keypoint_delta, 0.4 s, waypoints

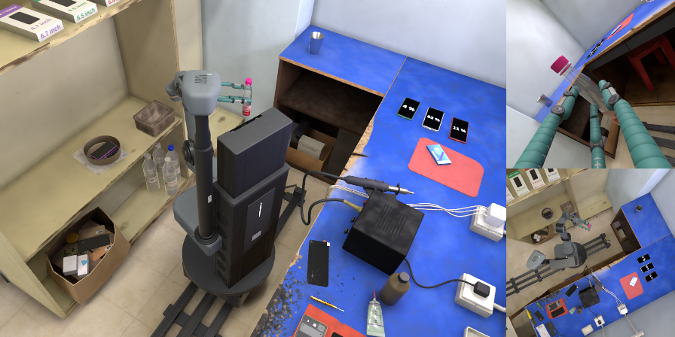R 45 1005 1314, 98 14 15, 15 0 -99, 49. Base. Camera 1835, 5 74 67, 100 -7 0

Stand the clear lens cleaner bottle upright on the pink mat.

R642481483515500449490500464 B500500500
